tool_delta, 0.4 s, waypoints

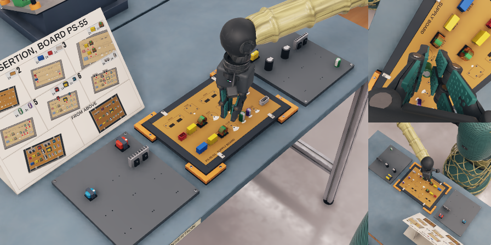R 123 1009 1008, -1 100 0, -89 -1 45, 14. Camera 1102, 0 72 69, 100 0 0

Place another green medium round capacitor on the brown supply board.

R423473518500499536486
